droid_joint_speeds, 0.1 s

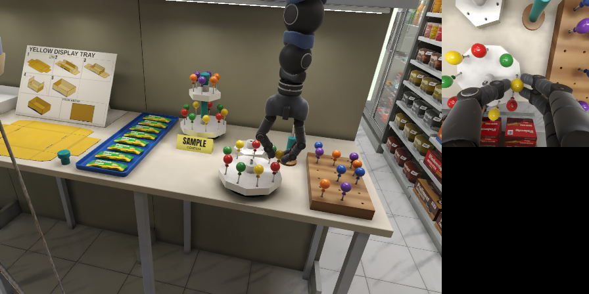R joints -39 124 -46 117 1 -1 -133, 287 -749 77, 1 0 -100, -41 -91 -1, 15, tips 0 -19 176, 15 19 177, -15 18 177. Torso joints 882. Base. Camera -384 -432 464, 87 -19 -46, -19 -98 5

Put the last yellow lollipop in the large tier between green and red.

[-0.03, -0.05, 0.03, -0.03, -0.01, -0.02, -0.02, 1.00, 0.000, 0.000, 0.000, 0.000, 0.000, 0.000, 0.000, 0.000, 0.000, 0.000, 0.000, 0.000, 0.00]
